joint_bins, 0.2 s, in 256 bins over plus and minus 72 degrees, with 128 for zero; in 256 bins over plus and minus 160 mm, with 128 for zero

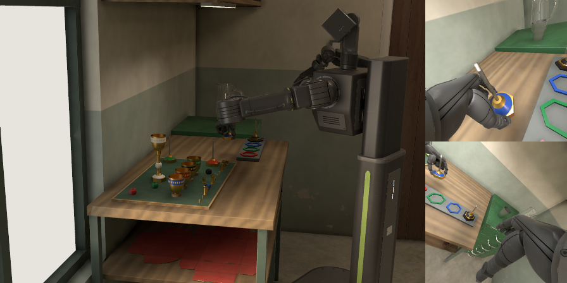R joints 140 88 -121 122 -91 71 -159, 441 -340 1030, 0 0 -100, 97 26 0, 81, tips 13 -10 103, 18 89 104, 3 90 105, -11 90 102, -24 88 86. L joints 74 43 -86 103 49 -53 77, 571 83 852, -1 -35 -93, -100 1 0, 32, tips 13 -8 105, 13 -66 105, 6 -38 53, -8 -36 47, -18 -35 43. Torso joints 646. Base. Camera -925 1950 1394, 63 -74 -23, -76 -65 1

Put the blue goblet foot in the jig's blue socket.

128 128 128 128 128 128 128 255 128 128 128 128 128 128 128 128 128 128 128 128 128 128 128 129 115 127 123 124 122 136 52 128 128 128 128 128 128 128 128 128 128 128 128 128 128 128 127 128 128 128
